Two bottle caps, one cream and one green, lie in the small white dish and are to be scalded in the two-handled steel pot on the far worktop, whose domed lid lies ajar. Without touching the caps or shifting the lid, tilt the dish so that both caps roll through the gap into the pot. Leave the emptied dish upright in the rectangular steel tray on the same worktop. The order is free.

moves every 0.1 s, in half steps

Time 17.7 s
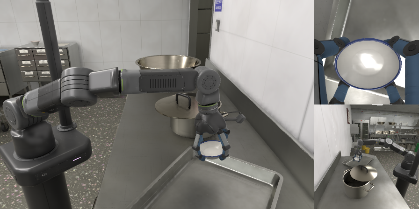C523 R547612406514599497415511449075t500453646i540500646m501544646r460500646e447554406

R490600435508500529500
R494594455504500520500
R496584469
R499568481500502506500
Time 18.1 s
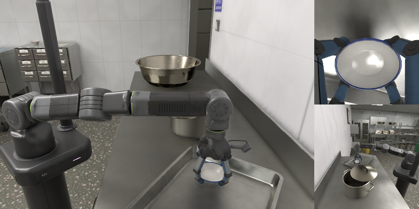C523 R546627398501600500414501449075t500453646i540500646m501544646r460500646e455569412

R500550489499502503500
R500532496
Ri497500500m499494499
hold
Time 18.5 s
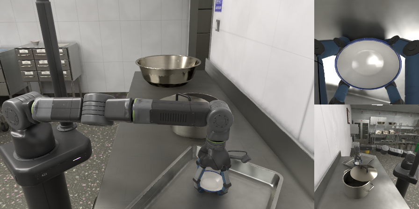C523 R545634396500600500414500449075t500453646i540500646m501544646r460500646e455573412

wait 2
Rt500502500i498500500m500497500r502500500
Rt500501500i499500500m500499500r501500500
Rt500499500i501500500m500501500r499500500
Rt500498500i502500500m500501500r498500500
Rt500498500i502500500m500502500r497500500
Rt500497500i503500500m500502500r497500500
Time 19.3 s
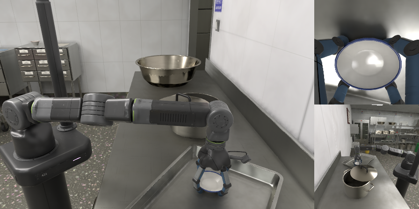C523 R546634396500600500414500449080t500451646i542500646m501547646r458500646e455572412

Rt500492500i513500500m500508500r487500500
Rt500487501i522500500m500513501r478500500
Rt500490500i523500499m500512500r476500499
Rt500496500i518500498r481500498
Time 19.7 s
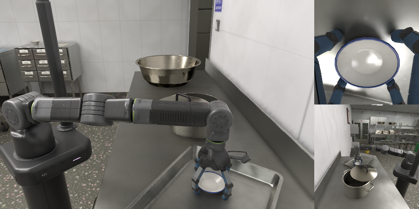C523 R546634396500600500414500449104t500439647i564500646m501559646r436500646e455572412

Ri503500500r494500500
Ri496500501r504500501
R500496500t500498500i496500501m500503500r505500501
R500486500
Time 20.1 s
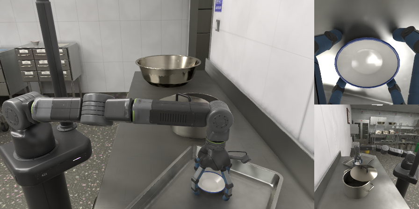C523 R545633396500600500414500449108t500438647i564500647m501562646r436500646e455572412

R500468500498500496500t500496500i502500500m499505500r499500500
R500442500500500494500
R500412500498500490500t500495500i504500500m500505500r496500500
R498386501497500488500t500496500i504500500r496500500
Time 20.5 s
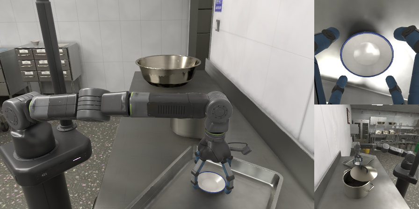C523 R546624396503600499414502449118t500433647i567500647m500567646r433500647e453568410

R498374501497500488500t500497500m500503500
R498378501497500488500t500496500i504500500m500504500r496500500
R499396503498500490500t500497500
R498422501t500497500i503500500m500503500r497500500
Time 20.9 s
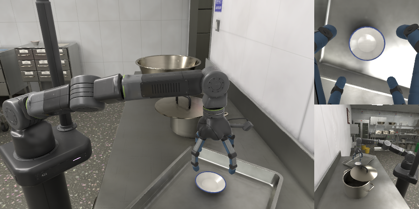C523 R546606396510599497414507449126t500429647i571500647m500571646r429500647e450558409

R498450501498500496500t500499500
R500474500
hold
hold
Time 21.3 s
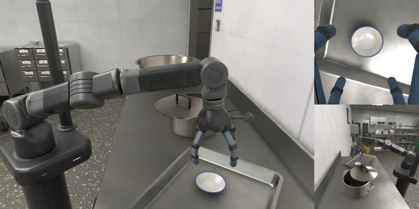C523 R546601396511599497414508449128t500428647i572500647m500572646r428500647e450555410

hold
hold
hold
hold
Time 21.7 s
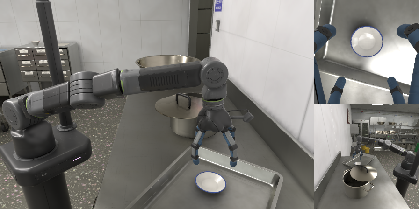C523 R546601396511599497414508449128t500428647i572500647m500572646r428500647e450556410

hold
hold
hold
hold
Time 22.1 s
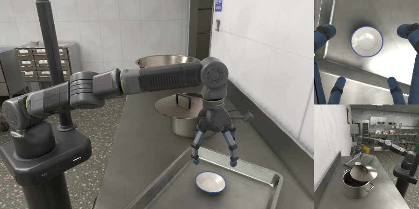C523 R546601396511599497414508449128t500428647i572500647m500572646r428500647e450556410

done
